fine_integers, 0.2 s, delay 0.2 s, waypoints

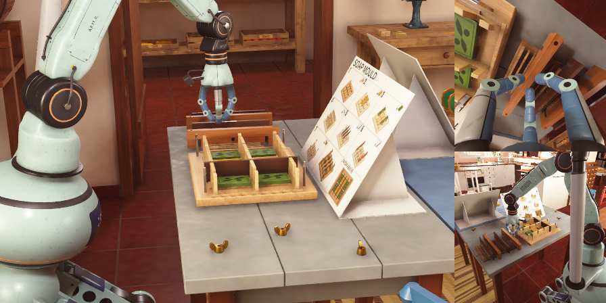R 363 232 95, 0 -1 -100, 3 100 -1, 21, tips 0 -19 146, 16 9 146, -16 9 146. Base. Camera 209 -1676 622, 9 95 -31, 99 -10 -3
36263,23191,9450,493,31365,-208,2118,0,-1883,14650,1597,890,14633,-1627,912,14646,0,0,0

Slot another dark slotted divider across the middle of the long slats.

36116,28235,9050,-126,30999,-590,2146,0,-1902,14645,1673,949,14668,-1646,985,14704,13,-21,0
